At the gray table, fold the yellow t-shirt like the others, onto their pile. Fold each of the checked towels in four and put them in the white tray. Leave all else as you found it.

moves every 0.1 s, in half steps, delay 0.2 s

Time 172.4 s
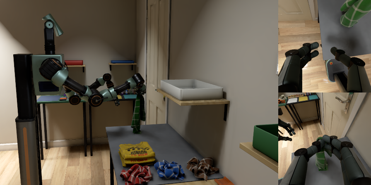C510 R501583713507552585600499492000t500493646i512503647m488506647e427577633 L453614749535593491506488401028t500523645i512478646m488478646e365600743

hold
hold
hold
hold
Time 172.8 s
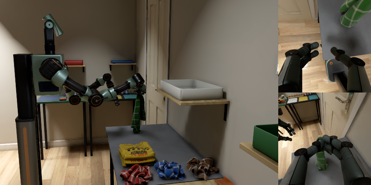C510 R501582713507552585600499492000t500493646i512503647m488506647e427577633 L453614749535593491506488401028t500523645i512478646m488478646e365600743

hold
hold
hold
hold
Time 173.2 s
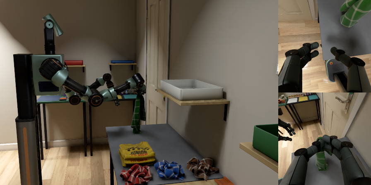C510 R501582713507552585600499492000t500493646i512503647m488506647e427577633 L453614749535593491506488401028t500523645i512478646m488478646e365600743

hold
hold
hold
hold
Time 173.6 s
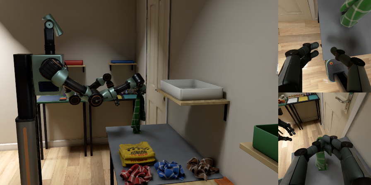C510 R501582713507552585600499492000t500493646i512503647m488506647e427577633 L453614749535593491506488401028t500523645i512478646m488478646e365600743

hold
hold
hold
hold
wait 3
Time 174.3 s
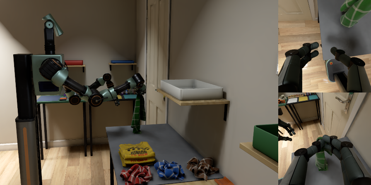C510 R501582713507552585600499492000t500493646i512503647m488506647e427577633 L453614749535593491506488401028t500523645i512478646m488478646e365600743

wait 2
L499496498
R496490497e502488499 L499488498e505492497
R496476497e502476499 L498476496e505478497
R496462497e503460501 L496462497e503464496
R496452497e504452500 L496452497e504456498
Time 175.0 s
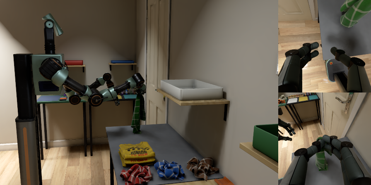C510 R501581713507552585600499492000t500493646i512503647m488506647e427577633 L453612749534593491506488401028t500523645i512478646m488478646e365600743

R498442496e507448501 L497444499e509452500
R499444498e507450501 L499446498e509454500
R499452498e504452500 L499452498e506456499
R497456499e502454499 L499454498e505456497
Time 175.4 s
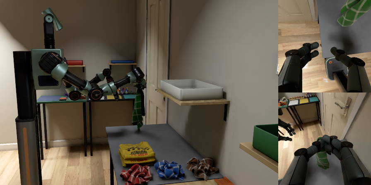C510 R501571713507552585600499492000t500493646i512503647m488506647e427568633 L453602749535593491506488401028t500523645i512478646m488478646e366591743

R496456497e502454499 L497454499e504456498
R496454497e502454499 L496454497e504456498
R498454496e504454498 L496454497e505456497
R498456496e504454498 L498458496e505458496
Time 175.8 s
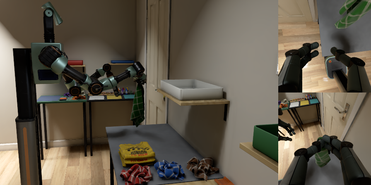C510 R501562713507552585600499492000t500493646i512503647m488506647e427559633 L453593749534593491506488401028t500523645i512478646m488478646e366582743

R498456496e504454498 L499456498e505458497
R498456496e502456499 L499456498e505458497
R496458497e502456499 L497456499e505458497
R496458497e502456499 L497458499e504458498
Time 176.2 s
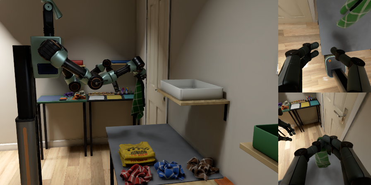C510 R501553713507552585600499492000t500493646i512503647m488506647e427550633 L453584749534593491506488401028t500523645i512478646m488478646e366573743

R496462497e502456499 L497462499e502458495
R498472496e501462497 L498474496e499466494
L498488496
hold
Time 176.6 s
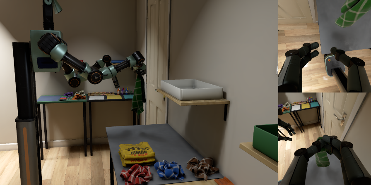C510 R501545713507552585600499492000t500493646i512503647m488506647e427541633 L453576749535593491506488401028t500523645i512478646m488478646e366564743

R499498498
hold
hold
hold
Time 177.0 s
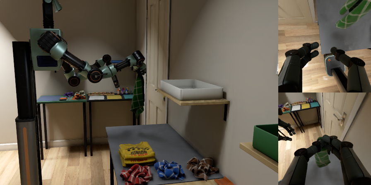C510 R501545713507552585600499492000t500493646i512503647m488506647e427539633 L453576749535593491506488401028t500523645i512478646m488478646e365562743

hold
R496496486494496492500 L496500495499504498500
R497494475489490481500 L497504495498508496500
R497492470486488476500 L497504493498508496500
